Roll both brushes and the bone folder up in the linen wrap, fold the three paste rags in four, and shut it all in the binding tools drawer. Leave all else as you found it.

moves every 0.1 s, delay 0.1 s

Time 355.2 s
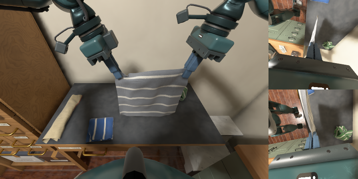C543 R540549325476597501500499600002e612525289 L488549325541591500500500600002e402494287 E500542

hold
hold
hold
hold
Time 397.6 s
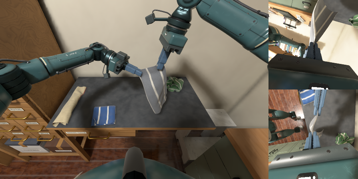C543 R524554345476597500499500600004e592530305 L508565352590529467531513594003e414545310 E500542

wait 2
L500500500500500500506
R497500498500500502500 L496498496501499502500
R492501494500500506500 L490496491503497506500
R488501490500500508500 L485494487504495510500
R486501489500501509500 L483494485504495511500
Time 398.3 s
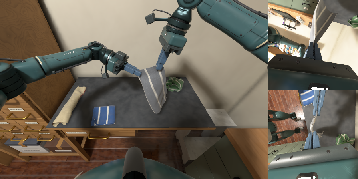C543 R523554344473596500499500600004e593531305 L506564350589533469528512595003e410542309 E500542

R486501489500500509500 L483494485504495511500
R486501490500500509500 L483494485504495511500
R486501490500500509500 L483493485504495511500
R486500490500500509500 L483493485504495511500
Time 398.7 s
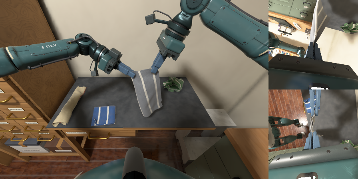C543 R517554340461592500500500600004e596535304 L499561344585548478519510598003e400533303 E500542

R486501489499500509500e507508496 L483493486504495511500
R486501490499500509500e505507497 L483493486504495511500
R486501490500500509500e506508496 L483493485505495511500e487475481
R486500490500500509500 L482493485505495511500
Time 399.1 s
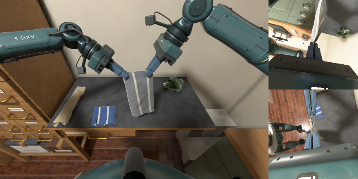C543 R511555336449586500500501600004e598538303 L492558338577562488510507599003e393524296 E500542

R487500489500500509500 L482492485504495511500
R487501489500500509500 L482493486504495511500
R490500492500500508500 L486495489503496508500
L493497494501498504500
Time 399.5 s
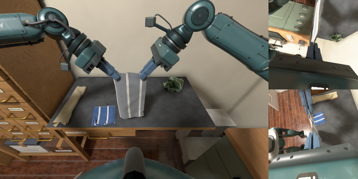C543 R505555331439579500500500600004e600542301 L485555332567574498502501600003e388515288 E500542

R498500499
hold
hold
hold
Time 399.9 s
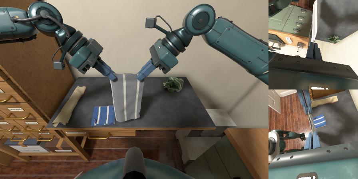C543 R504555330436576500500500600004e600544301 L483554330565576500500500600003e387513286 E500542

hold
hold
hold
hold
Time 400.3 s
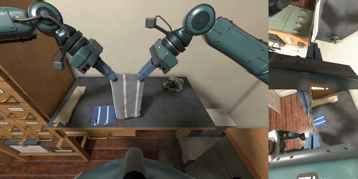C543 R504555330436577500500500600004e600544301 L483554330565576500500500600003e387513286 E500542

hold
hold
hold
hold
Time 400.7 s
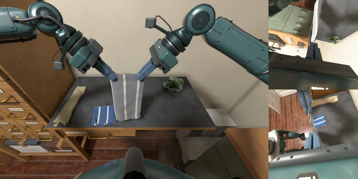C543 R504555330436577500500500600004e600544301 L483554330565576500500500600003e387513286 E500542

hold
hold
hold
hold
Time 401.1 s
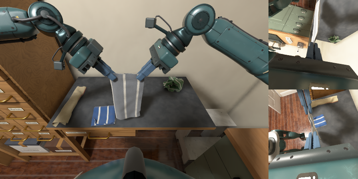C543 R504555330436577500500500600004e600544301 L483554330565576500500500600003e387513286 E500542

hold
hold
hold
R501506494 L500506493
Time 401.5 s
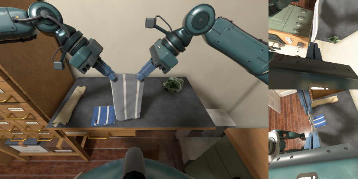C543 R504555330436577500500500600004e600544301 L483554330565576500500500600003e387513286 E500542

R501513487 L500513486
R501516483 L500516482
R501516482 L501516483
R501516483 L501516483
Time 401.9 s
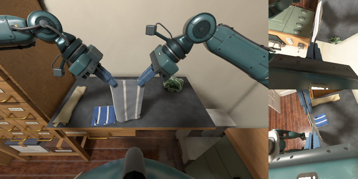C543 R504559326436577500500500600004e603546299 L483559326565576500500500600003e385515284 E500542

R501516484 L500516484e496501495
R501520489 L500520489
R501524494 L500524494
R501527498 L500527497
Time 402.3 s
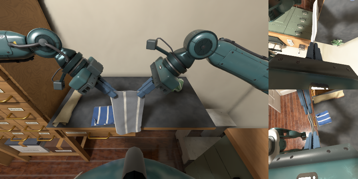C543 R504566320436577500500500600004e606550297 L483566320565576500500500600003e383516283 E500542

R500527498 L499527498
R500527497 L499526497
R500527497 L500526497
R501526497e504508494 L500526498
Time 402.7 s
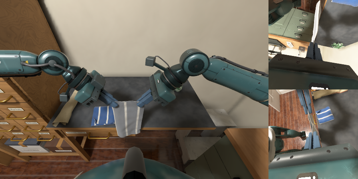C543 R504578319436577500500500600004e607555294 L483577319565576500500500600003e383520284 E500542

R501526498 L500526498
R500523502 L500524502e503504506
R500522506 L500521505
R500520508 L500519508
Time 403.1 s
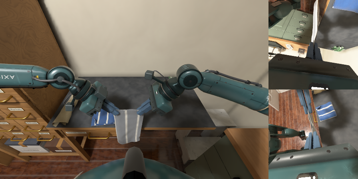C543 R504588318436577500500500600004e608559292 L483588318565576500500500600003e384524287 E500542

R500519508 L499519508
R500519508 L499519508
R500520507 L500519508
R501519507 L500519508
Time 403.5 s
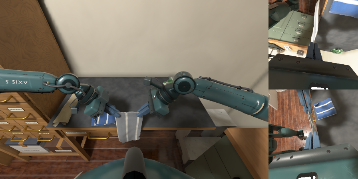C543 R504596322436577500500500600004e607563291 L483596322565576500500500600003e386527290 E500542

R501519509 L500519509
R500517512 L500517513
R500515516 L500515517
R500514519 L500514519
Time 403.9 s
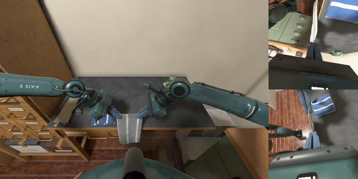C543 R504604326436577500500500600004e606566291 L483604326565576500500500600003e388532293 E500542

R500514519 L499514518
R500514518 L499513519
R500514518 L500514519
R500514519 L500514519
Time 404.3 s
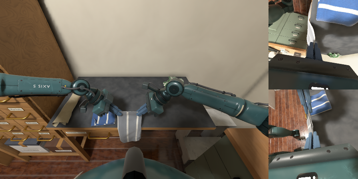C543 R504610333436577500500500600004e602569293 L483610334565576500500500600003e391537296 E500542

R500513519 L500513519
R499510519 L500510519
R500507520e490498508 L500507520
R500505521e489498508 L500505521
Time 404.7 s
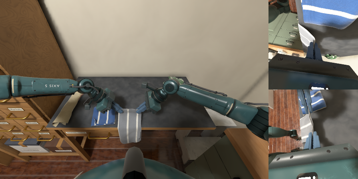C543 R504615342436577500500500600004e598571295 L483615342564576500500500600003e394542299 E500542

R500504521 L500504521
R500505520 L500504521
R500505520 L500505521
R500505520 L500505521
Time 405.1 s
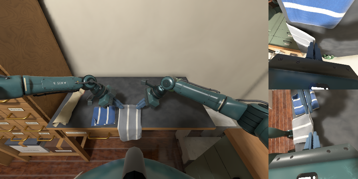C543 R504618350436576500500500600004e593571298 L483617350565576500500500600003e399546302 E500542

R499504520 L500504521
R500503518 L500503518
R500502516 L500501516
R500501515 L500501514
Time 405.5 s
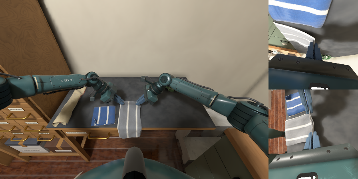C543 R504619358436576500500500600004e587572301 L484619359565576500500500600003e404549305 E500542

R500500515 L500501515
R500501514 L500501515
R500501514 L500501514500501500500
R500501514 L500501514
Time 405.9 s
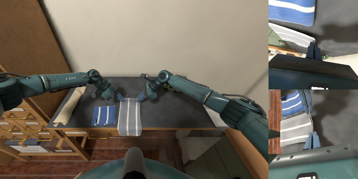C543 R504619365436576500500500600004e582571303 L484619365565576500500500600003e408551307 E500542

R499501513 L500501513
R500501508500500499500 L499501509
R500500503 L500500504
Le501495501
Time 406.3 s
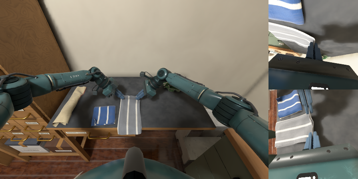C543 R504620370436577500500500600004e577571305 L484620370565576499501500600003e413553308 E500542

hold
hold
hold
hold
